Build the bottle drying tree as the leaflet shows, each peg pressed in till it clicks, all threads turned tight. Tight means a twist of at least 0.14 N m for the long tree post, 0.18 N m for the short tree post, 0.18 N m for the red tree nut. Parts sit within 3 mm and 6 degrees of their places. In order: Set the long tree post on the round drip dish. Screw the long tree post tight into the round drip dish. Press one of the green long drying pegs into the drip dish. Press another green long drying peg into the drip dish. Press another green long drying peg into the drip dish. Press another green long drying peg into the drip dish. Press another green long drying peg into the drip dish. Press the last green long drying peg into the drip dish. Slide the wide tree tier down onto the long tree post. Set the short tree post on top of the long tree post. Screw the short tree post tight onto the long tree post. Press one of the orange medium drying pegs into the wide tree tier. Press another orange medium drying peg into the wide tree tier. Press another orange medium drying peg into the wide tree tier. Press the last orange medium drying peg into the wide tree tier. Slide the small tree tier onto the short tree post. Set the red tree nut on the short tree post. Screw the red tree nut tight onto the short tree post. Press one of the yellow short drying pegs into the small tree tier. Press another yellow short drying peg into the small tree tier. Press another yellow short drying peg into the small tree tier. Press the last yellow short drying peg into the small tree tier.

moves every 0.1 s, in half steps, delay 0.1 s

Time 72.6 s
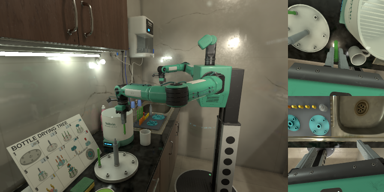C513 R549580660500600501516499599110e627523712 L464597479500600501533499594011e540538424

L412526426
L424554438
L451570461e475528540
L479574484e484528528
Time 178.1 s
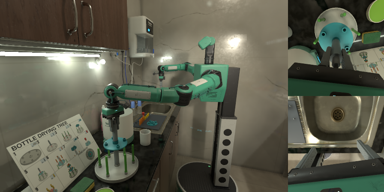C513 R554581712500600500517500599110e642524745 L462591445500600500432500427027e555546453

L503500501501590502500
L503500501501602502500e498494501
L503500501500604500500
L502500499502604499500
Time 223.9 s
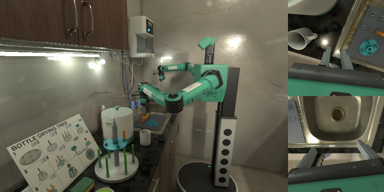C513 R554581712500600500517500599110e642524745 L502605548499600500516500599026e548561466

L503498498 B500501495
B501504481
B502508463
B503511451
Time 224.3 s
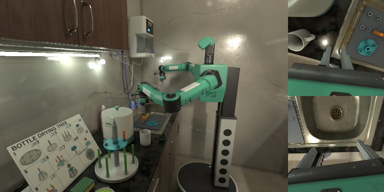C513 R561581716500600500523500597110e650524744 L500605555499600500522500598026e541561471

B503512450
B502510458
B501506473
hold
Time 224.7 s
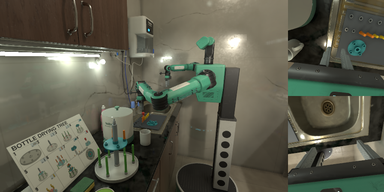C513 R577581722500600500534500594110e669524739 L496605570499600500534500594026e527561482

hold
hold
hold
hold
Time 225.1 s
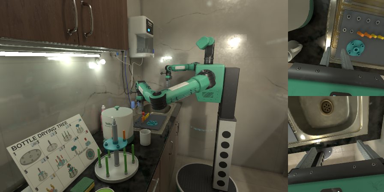C513 R577581722500600500535500594110e669524739 L496605570499600500534500594026e527561482

L502510511
L504522526
L505536544
L503546556
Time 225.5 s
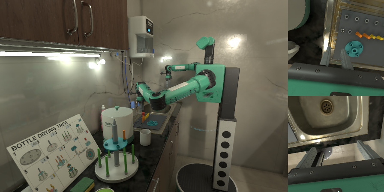C513 R577581722500600500535500594110e669524739 L497610576499600500534500594026e525564487

L504556570
L504562574
L504558570
L504546558
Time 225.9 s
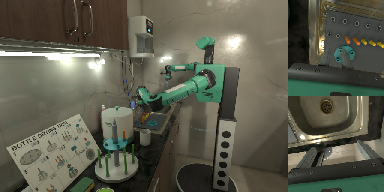C513 R577581722500600500535500594110e669524739 L497622591500600499534501594026e523571501

L504534542
L502522527
L502510511
hold
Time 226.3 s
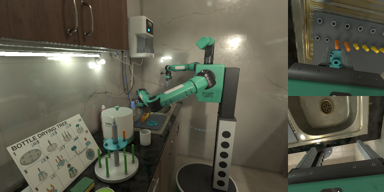C513 R577581722500600500535500594110e669524739 L498628598499600500534501594026e523574508

hold
hold
L502516499e501502502
L502532499e502506503
L502538499
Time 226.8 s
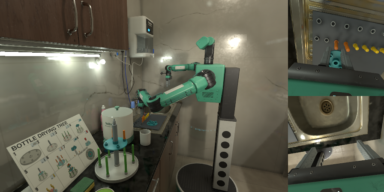C513 R577581722500600500535500594110e669524739 L498631599499600500534500594026e523575508

L501532497
L501518497
hold
hold
